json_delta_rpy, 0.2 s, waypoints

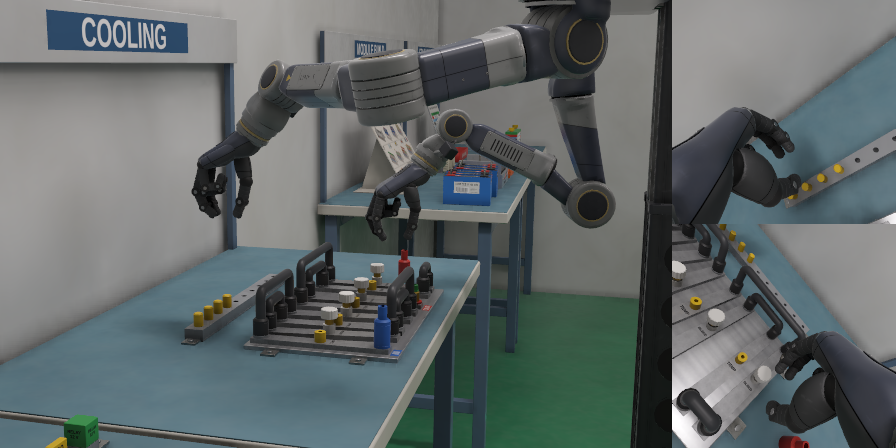R 392 -108 115, 0 1 -100, 94 33 0, 34, tips 15 23 124, 24 71 125, 6 71 125, -10 40 66, -22 39 59. L 622 187 198, 0 0 -100, -100 1 0, 26, tips 15 -26 124, 24 -67 126, 7 -68 126, -9 -40 65, -22 -38 59. Base. Camera 37 1579 440, 27 -95 -18, -96 -27 0

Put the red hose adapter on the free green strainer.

{"right": {"position": {"x": 0.5, "y": -50.0, "z": -12.5}, "rotation": {"roll": -0.3, "pitch": 0.0, "yaw": 5.3}, "thumb": {"thumb_x": -0.1, "thumb_y": 0.5, "thumb_z": 0.0}, "index": {"index_x": 0.0, "index_y": 0.1, "index_z": 0.0}, "middle": {"middle_x": -0.2, "middle_y": 0.6, "middle_z": -0.2}, "ring": {"ring_x": 0.0, "ring_y": 0.8, "ring_z": 0.0}, "little": {"little_x": 0.2, "little_y": 0.0, "little_z": 0.0}}, "left": {"position": {"x": 0.1, "y": 0.1, "z": -0.1}, "grip": 0.28, "thumb": {"thumb_x": 0.2, "thumb_y": -0.8, "thumb_z": 0.0}, "middle": {"middle_x": 0.0, "middle_y": -0.1, "middle_z": 0.0}, "ring": {"ring_x": 0.0, "ring_y": 0.0, "ring_z": -0.2}, "little": {"little_x": 0.4, "little_y": 0.1, "little_z": -0.5}}}
